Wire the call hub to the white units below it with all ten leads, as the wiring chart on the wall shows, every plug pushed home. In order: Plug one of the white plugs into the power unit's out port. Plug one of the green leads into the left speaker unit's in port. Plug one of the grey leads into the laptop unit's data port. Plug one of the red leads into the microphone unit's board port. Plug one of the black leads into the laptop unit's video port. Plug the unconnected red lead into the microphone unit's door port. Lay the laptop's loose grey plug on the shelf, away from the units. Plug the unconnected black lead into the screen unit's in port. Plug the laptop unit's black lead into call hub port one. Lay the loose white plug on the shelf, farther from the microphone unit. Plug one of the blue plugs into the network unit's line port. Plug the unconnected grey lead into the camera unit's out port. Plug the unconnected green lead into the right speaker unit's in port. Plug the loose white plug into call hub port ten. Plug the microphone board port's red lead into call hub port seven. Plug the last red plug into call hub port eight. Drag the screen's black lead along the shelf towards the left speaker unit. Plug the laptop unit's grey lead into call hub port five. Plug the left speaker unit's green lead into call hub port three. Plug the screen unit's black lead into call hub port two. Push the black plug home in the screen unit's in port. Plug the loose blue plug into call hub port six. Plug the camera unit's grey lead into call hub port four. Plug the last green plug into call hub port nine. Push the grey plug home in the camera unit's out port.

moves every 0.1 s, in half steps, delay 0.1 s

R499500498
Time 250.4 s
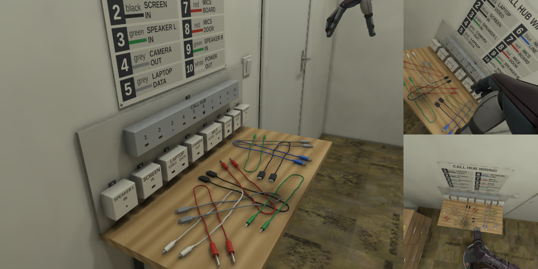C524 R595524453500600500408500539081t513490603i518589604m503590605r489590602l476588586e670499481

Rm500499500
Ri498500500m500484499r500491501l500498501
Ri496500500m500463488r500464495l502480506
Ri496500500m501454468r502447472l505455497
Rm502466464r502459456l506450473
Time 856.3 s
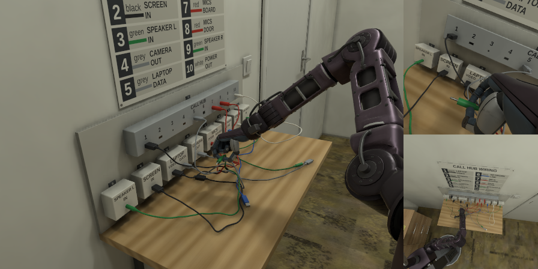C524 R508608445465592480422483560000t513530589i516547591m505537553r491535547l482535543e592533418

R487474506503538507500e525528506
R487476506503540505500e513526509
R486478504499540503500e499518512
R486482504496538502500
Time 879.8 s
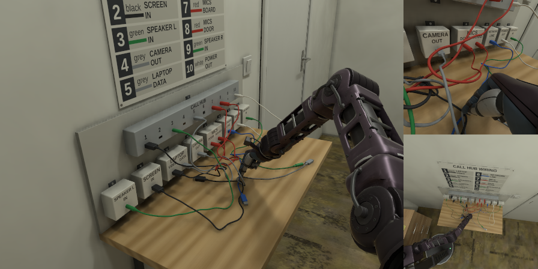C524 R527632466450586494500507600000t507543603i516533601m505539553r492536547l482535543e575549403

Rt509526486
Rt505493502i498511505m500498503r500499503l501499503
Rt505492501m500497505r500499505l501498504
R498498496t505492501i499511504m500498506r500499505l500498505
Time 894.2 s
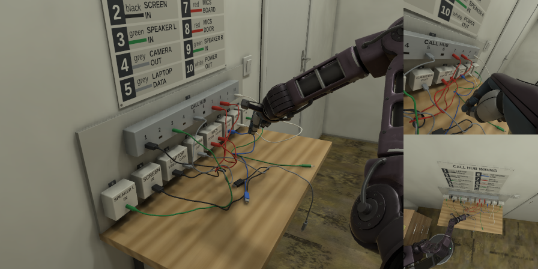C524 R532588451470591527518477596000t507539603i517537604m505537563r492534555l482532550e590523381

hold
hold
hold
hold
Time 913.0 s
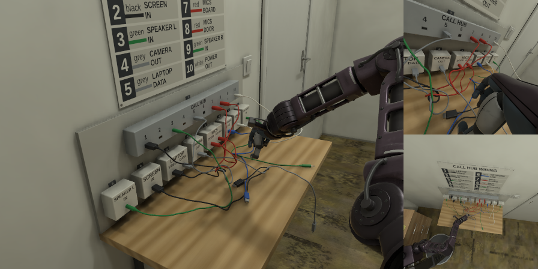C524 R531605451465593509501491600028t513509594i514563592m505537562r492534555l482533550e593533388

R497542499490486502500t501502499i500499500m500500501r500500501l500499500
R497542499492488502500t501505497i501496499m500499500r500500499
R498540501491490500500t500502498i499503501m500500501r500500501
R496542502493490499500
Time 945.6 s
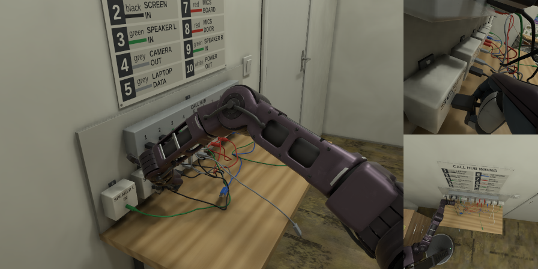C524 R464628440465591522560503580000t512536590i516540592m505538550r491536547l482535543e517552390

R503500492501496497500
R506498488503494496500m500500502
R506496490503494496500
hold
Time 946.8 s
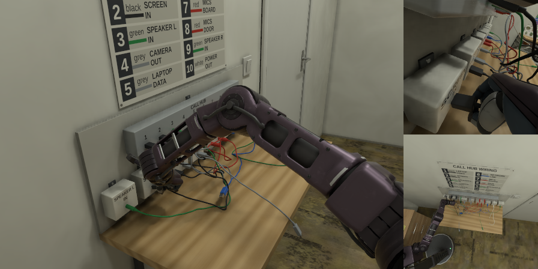C524 R464628440466592522560503580000t510542587i517535589m505538549r491536547l482535543e517552390

hold
hold
R491496500
R496496497
R501496493502496499500
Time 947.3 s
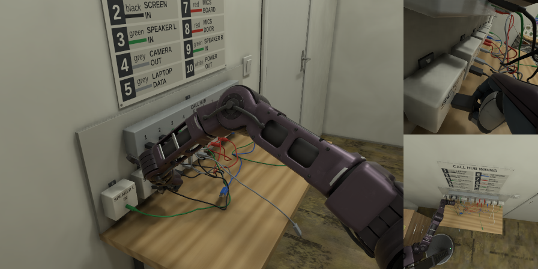C524 R464628440466592522560503580000t510543587i517535589m505538549r491536547l482535543e517552390

R506496488504494498500
R507494486504494498500
R505492487502496499500
R498492492501500502500
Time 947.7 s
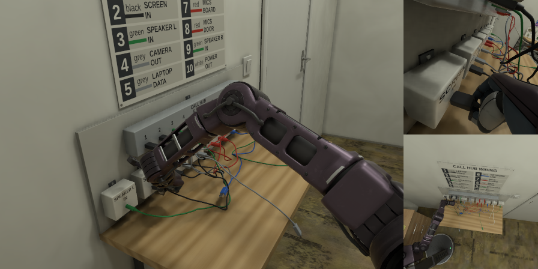C524 R465629439466591522557501582000t510543587i517535589m505538551r491536547l482535543e518550390

R494492496
hold
hold
R501498497500500500500
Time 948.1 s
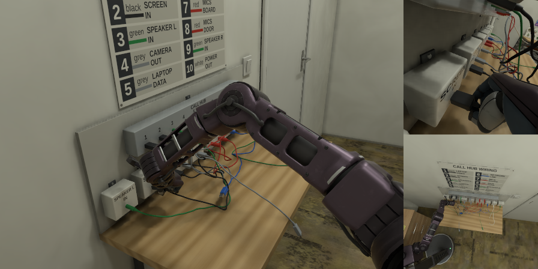C524 R465629438466591522557501582000t510543587i517535589m505538551r491536547l482535543e518550390

hold
hold
hold
hold
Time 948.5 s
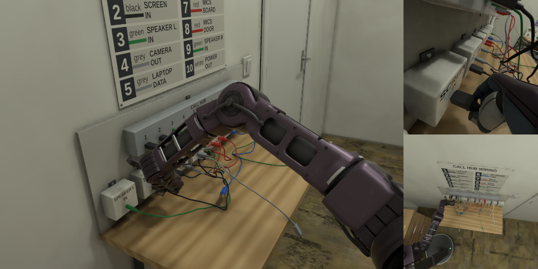C524 R465629438466592522558502582000t510543587i517535589m505538551r491536547l482535543e518550390

hold
hold
hold
hold
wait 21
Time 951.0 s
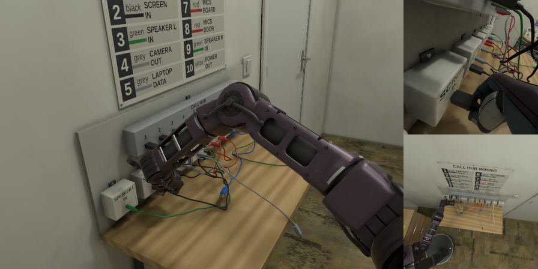C524 R465629438466591522558502582000t510543587i517535589m505538551r491536547l482535543e518550390

hold
hold
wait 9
R501498497t509515487i504486484
R503498496t507506495i502495493m500500503r500500501l500500501
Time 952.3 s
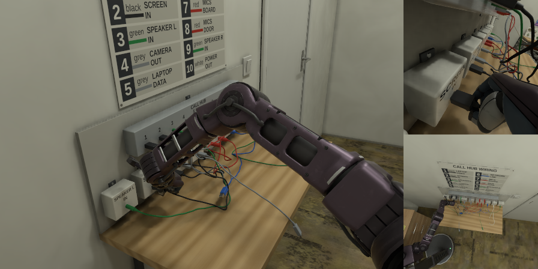C524 R465629438466591522558502582000t510543587i517535589m505538551r491536547l482535543e518550390

R503498496t504488502i498513501m500499508r500499503l500499503
Rt503477504i497525503m500498509r500499505l501498506
Rt504479503i497525503m500499510l500499504
Rt504483503m500500508
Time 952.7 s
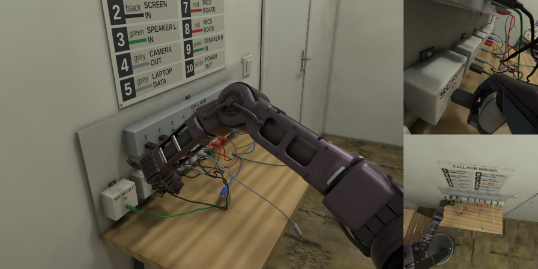C524 R465629438466591522557502582000t510535588i516545590m505537555r491535550l482534546e518550390

R500500500t503490501m500501507r500500502l500500501
Rt501496500i500501500l501500501
R505500496i500499500m500501502r500500502l501500501
R508498494l500500501
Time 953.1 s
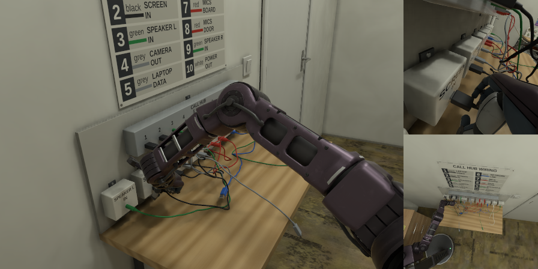C524 R465629438466591522557502582021t514517591i514563592m505536564r491535553l482533548e518550390

R508498494m500500499r500500501l500500501
R508496494m500500498
Rr500499501
Rm500500498
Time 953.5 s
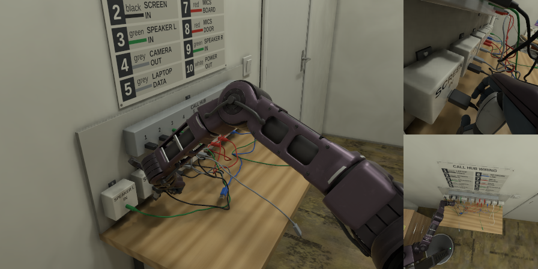C524 R466629437466591522557502582020t514517590i514562592m505537564r491535554l482533550e519549390

hold
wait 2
R497498504504498503500
R493498508505494506500
R490498511508492507500
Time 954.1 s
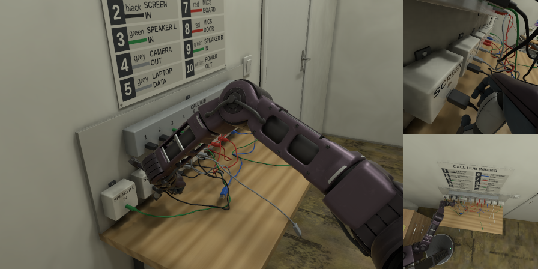C524 R466629437466591522557501582020t514517590i514562592m505537562r491534555l482533550e519549390

R492498511508492507500
R496498506
hold
hold
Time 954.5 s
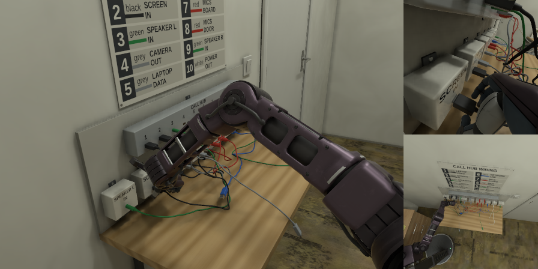C524 R464629440461588525553500585020t514517590i514562592m505537562r491534555l482533550e519550390

hold
Rt500505500i500495500
hold
Ri500495500
Rt500501500i501495500
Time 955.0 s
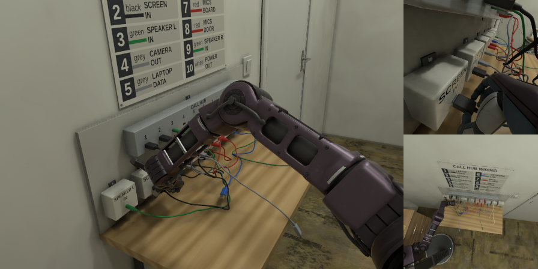C524 R464629440460588525553500585014t514521590i514558592m505537562r491534555l482533550e519550390

Rt500497500i501495500
Ri501495500
Ri501495500
Rt499500500i500499500
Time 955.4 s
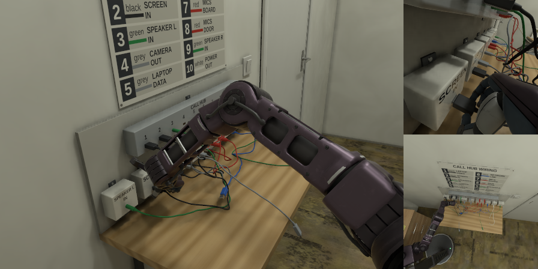C524 R464629440460588525553500585014t514519590i515552592m505537562r491534555l482533550e519550390

Rt500507498i500495497m500500499r500500499
Rt501516494i502487491m500500497r500500498l501500498
Rt503523490i505481486r500500497
Rt503522489i504479484m500500497l501500498
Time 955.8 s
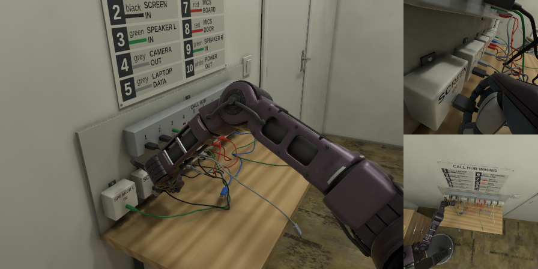C524 R464629440460588525553500585009t514522590i517551592m505537560r491534554l482533549e519550390

Rt503523488i503476483m500500497r500500498l500500498
Rt504523487r500500498l500500498
R502500499m500500497r500500498l500500498
Ri506476481r500500498
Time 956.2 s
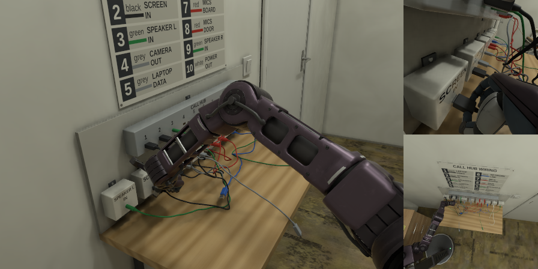C524 R464629440460588525553500585009t514523591i515551593m505537557r491534551l482533546e519549390

Rm500500498r500501498l500501498
Rm500500498r500501498
hold
hold
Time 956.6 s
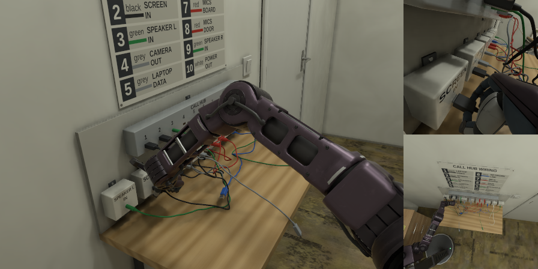C524 R464629440460588525553500585008t514524591i515551593m505537554r492534549l482534544e519550390

R495496503497506499500m500501499r500501499l500501499
R489494505494510496500
R483494506493510499500
R480496505496508500500i506477482r500501499
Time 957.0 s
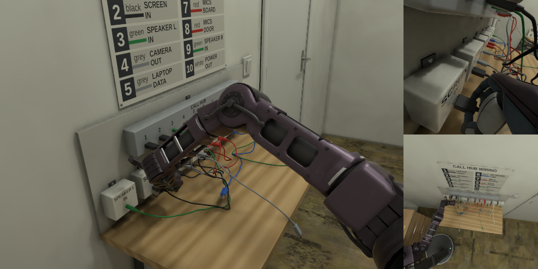C524 R464628440463590524557501582008t511524591i515551592m505538553r492535548l482535543e518551390

R480496505
hold
R486498502501500502500t507522486
R486498502
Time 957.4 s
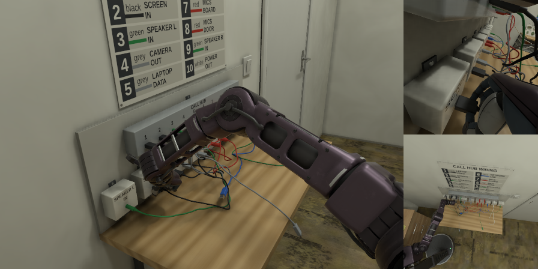C524 R463628441464590524559503581007t509525590i515551592m505538553r492536547l482535543e517552389

hold
hold
R489498501
R492498497
R494498496
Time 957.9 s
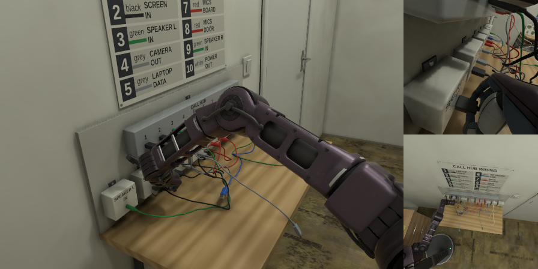C524 R463628440463590524559503580007t509525590i515552592m505538553r492536547l482535543e517552389

R496498495
R496498495
hold
hold
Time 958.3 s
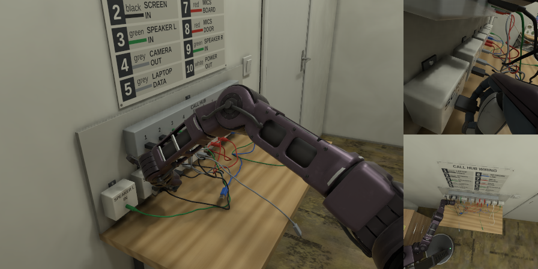C524 R463628440463590524559503581007t510525591i515552592m505538553r492536547l482535543e517551389

R493498499
R489498501
R486496502
R485496505
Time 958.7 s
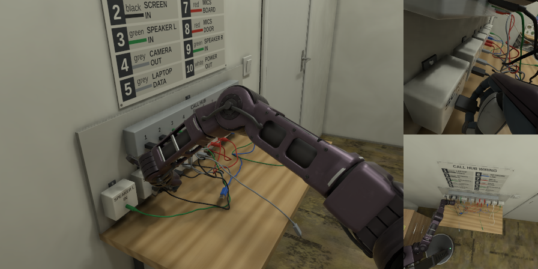C524 R463628440463590524559503580007t510525591i515552592m505538553r492536547l482535543e517552389

hold
hold
hold
R491498500
R495498498
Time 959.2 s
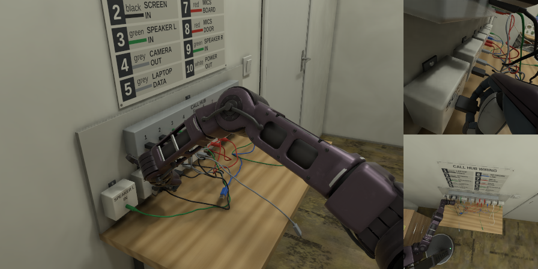C524 R463628440463590524559503580007t509525591i515552592m505538553r492536547l482535543e517552389

R499500494
R503498492
hold
hold
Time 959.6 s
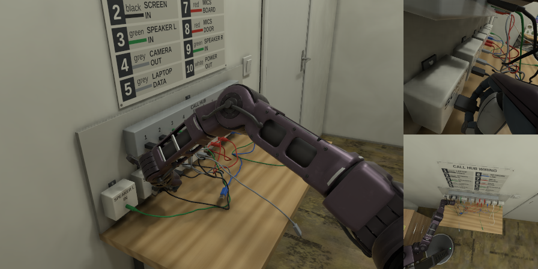C524 R463628440463590524559503581008t512525591i515551592m505538553r492536547l482535543e517551390

R500498496
hold
hold
R503498496
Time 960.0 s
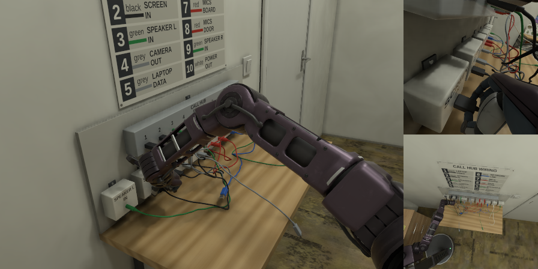C524 R463628440463590524559503581008t512525591i515551592m505538553r492536547l482535543e517551389

R505498496
hold
R505498496
hold
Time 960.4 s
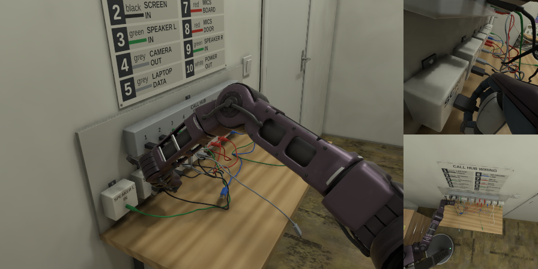C524 R463628440463590524559503581008t513525591i515551592m505538553r492536547l482535543e518550389

hold
hold
R500496500
R495496503
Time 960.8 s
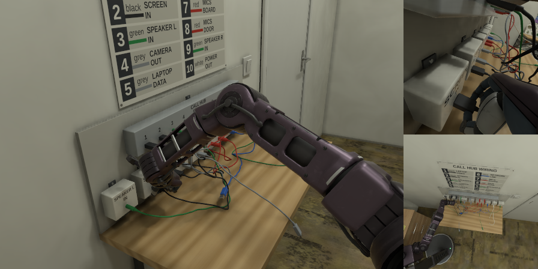C524 R463628439463590524559503581008t513525591i515551592m505538553r492536547l482535543e518550389

R489498505t502522485
R487498506
R487498506
hold
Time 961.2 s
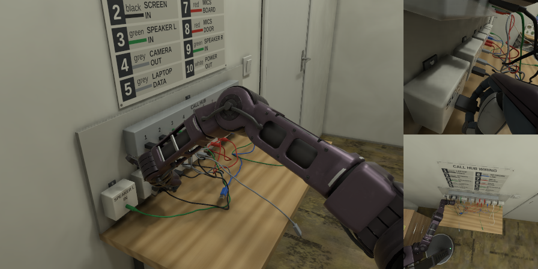C524 R463628440463590524559503580007t510525591i515552592m505538553r492536547l482535543e517552389

hold
R495498503t504517492i504480488
R498498501t501506498i501492497
R499500498t500499500i500501500
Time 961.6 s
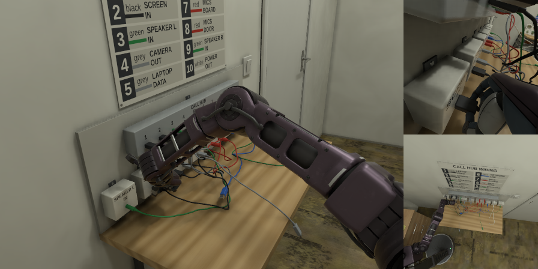C524 R463628440463590524559503580007t510525591i515552592m505538553r492536547l482535543e517552389

R501500497t500497500i500503500
Rt500495499i500504499
Rt502492500i499508499m500499504r500500503l501498502
Rt503494500m500498506r500499503l500499502
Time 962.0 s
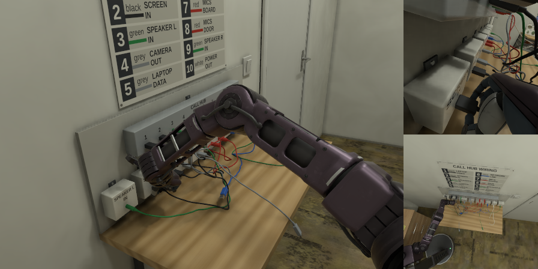C524 R463628440463590524559503581014t509521591i515556592m505538553r492536547l482535543e517551389

R503494496t503499500i499503500m500499506r500498506l500499504
R512480492t502502500m500500505r500499503
R522464485t502502500r500500503
R537448467499498498500m500500502r500500502l500500501
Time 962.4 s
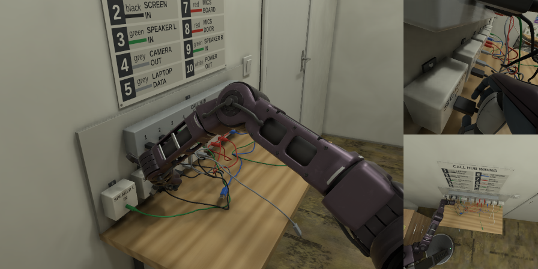C524 R464626440463590524559503581018t513518591i514561592m505537560r492534552l482534547e518550390

R550442447501496497500r500499502l500500501
R560446430500494496500m500500501r500500502l500500501
R562450422501494493500r500500501l501499502
R558438430499494494500
